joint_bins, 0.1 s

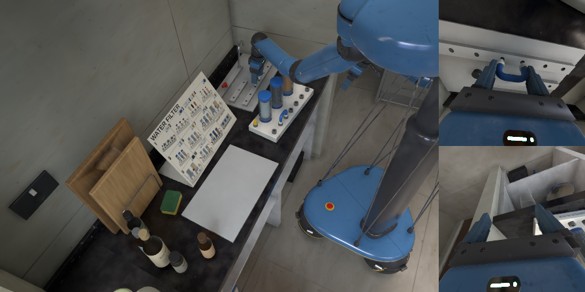R joints -26 -17 127 0 -92 0, 355 -82 868, 27 13 -95, -43 90 0, 94. L joints 1 35 56 -3 -86 35, 654 242 836, 8 6 -100, -59 81 0, 61. Torso joints 705. Base. Camera -513 856 1988, 59 -17 -79, -44 -89 -13

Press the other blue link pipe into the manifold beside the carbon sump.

128 128 128 128 128 128 255 124 125 137 128 121 132 138 128 128 128 128
